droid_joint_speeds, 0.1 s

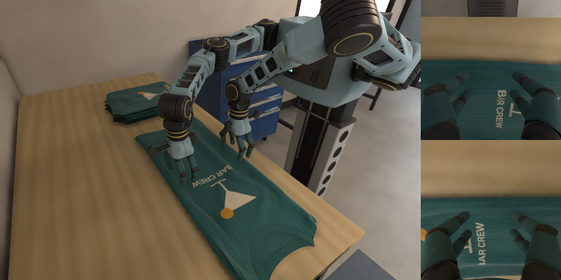R joints 86 -4 -102 38 -83 80 -48, 584 -11 57, 0 0 -100, 0 -100 0, 69, tips 18 -43 131, 19 43 131, -19 42 131, -19 -43 131. L joints 120 0 -131 105 -63 47 172, 374 -11 56, -1 0 -100, 0 100 0, 70, tips 19 43 131, 19 -43 131, -19 -43 131, -19 43 131. Torso joints 706. Base. Camera 795 478 546, -44 -69 -58, -84 54 0

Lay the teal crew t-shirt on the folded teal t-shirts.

[-0.17, -0.25, -0.02, -0.51, -0.01, -0.06, -0.25, 0.37, 0.000, 0.000, 0.000, 0.000, 0.000, 0.000, 0.000, 0.000, 0.000, 0.000, 0.000, 0.000, -0.13, -0.08, -0.10, -0.09, -0.07, -0.10, 0.02, 0.37, 0.000, 0.000, 0.000, 0.000, 0.000, 0.000, 0.000, 0.000, 0.000, 0.000, 0.000, 0.000, 0.001, 0.000, 0.000, 0.00]
